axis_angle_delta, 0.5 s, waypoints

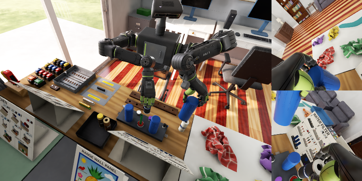R 490 115 296, 0 -1 -100, 88 48 0, 31, tips 15 24 124, 22 69 125, 4 72 125, -12 65 122, -28 66 110. L 489 319 401, 0 -1 -100, 18 -98 1, 51, tips 15 -15 124, 20 -81 126, 4 -82 125, -12 -74 122, -28 -77 109. Base. Camera 978 217 891, -65 -25 -72, -41 91 5

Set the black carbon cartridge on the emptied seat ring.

right position: -0.1 0.1 0.0; rotation: -0.89 -0.45 0.10 0.1; gripper: 1.7; thumb: 0.3 3.5 -1.3; index: -0.2 -2.0 -0.6; middle: 0.0 -1.3 -0.4; ring: 0.0 0.1 0.0; little: 0.0 0.1 0.0
left position: 0.0 0.1 0.0; rotation: 0.72 -0.55 -0.42 0.4; gripper: 3.7; thumb: 0.3 -3.9 -1.2; index: -0.1 2.3 -0.4; middle: 0.1 1.5 -0.4; ring: 0.1 0.3 -0.1; little: 0.0 0.0 0.0
base: 0.0 0.0 -3.2
